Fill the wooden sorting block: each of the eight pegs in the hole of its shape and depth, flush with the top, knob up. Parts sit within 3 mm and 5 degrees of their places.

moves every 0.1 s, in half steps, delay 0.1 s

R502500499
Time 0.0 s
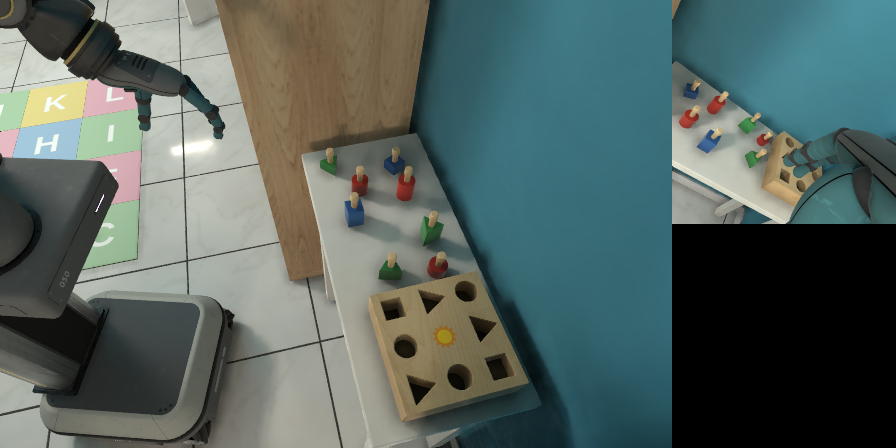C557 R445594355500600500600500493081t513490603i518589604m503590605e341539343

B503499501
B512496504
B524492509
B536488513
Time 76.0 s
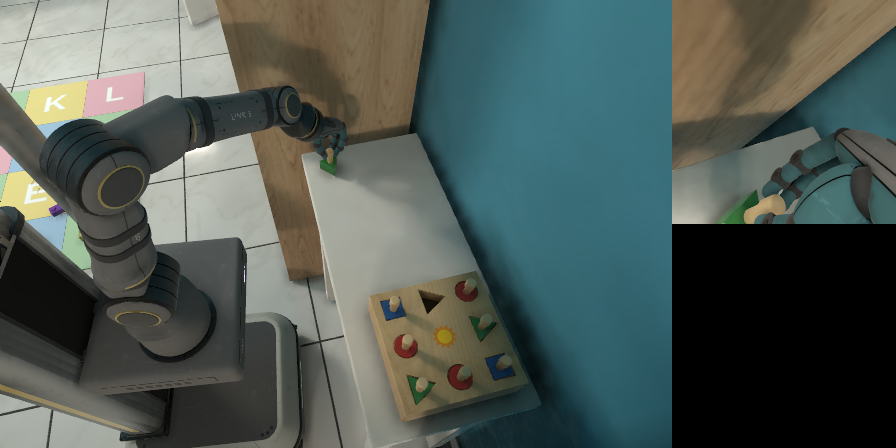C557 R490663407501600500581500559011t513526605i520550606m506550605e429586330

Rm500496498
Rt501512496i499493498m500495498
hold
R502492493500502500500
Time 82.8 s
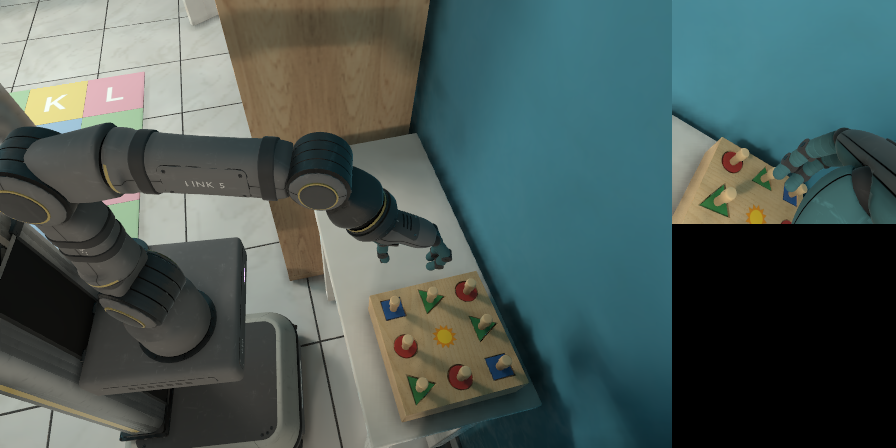C557 R518625322502600499599498490050t512508605i520570605m505571605e413585326

R490494500500500500500
hold
hold
hold
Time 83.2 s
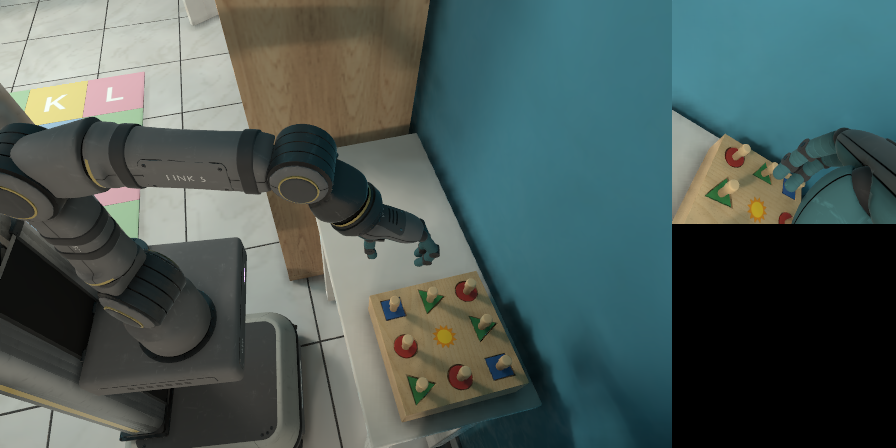C557 R515624322502600499599498490050t512508605i520570605m505571605e410585328

hold
hold
hold
hold
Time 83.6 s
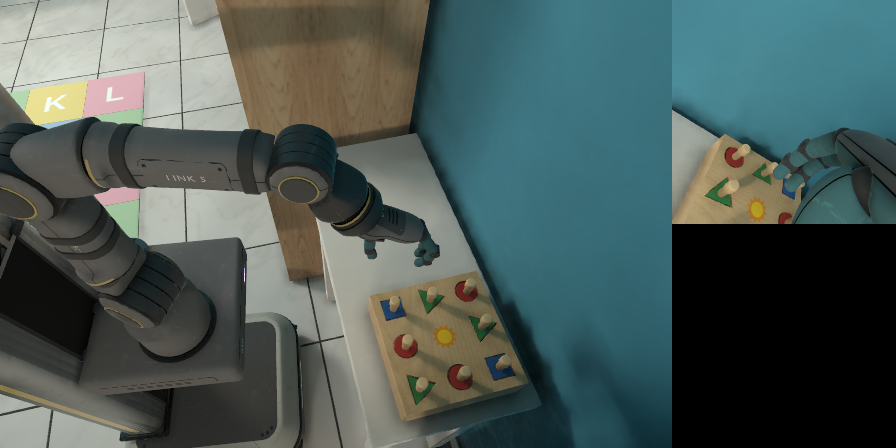C557 R515624322502600499599498489050t512508605i520570605m505571605e410585328

hold
hold
hold
hold
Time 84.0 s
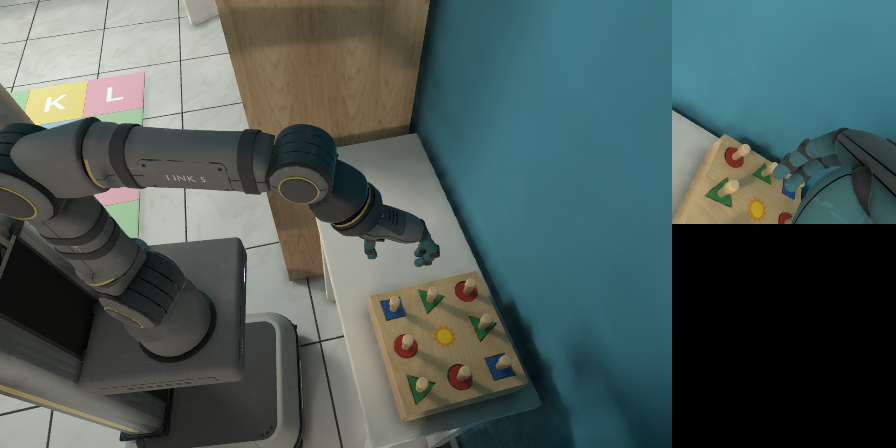C557 R515624322502600499599498489050t512508605i520570605m505571605e410585328

done
